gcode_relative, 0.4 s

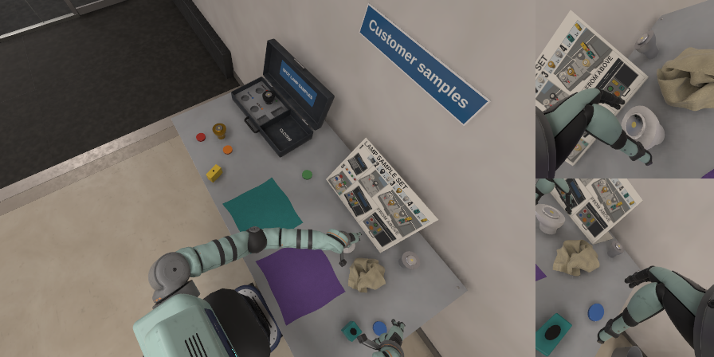R 507 -291 193, 0 0 -100, 100 1 0, 81, tips 13 -10 103, 18 89 104, 3 90 105. L 646 -1 91, 1 0 -100, -98 19 -1, 81, tips 12 11 103, 18 -89 104, 3 -90 105. Base. Camera 250 -8 1207, 24 36 -90, 82 -58 -2

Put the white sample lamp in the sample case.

T2 G91 G1 X0.3 Y0.3 Z-23.4
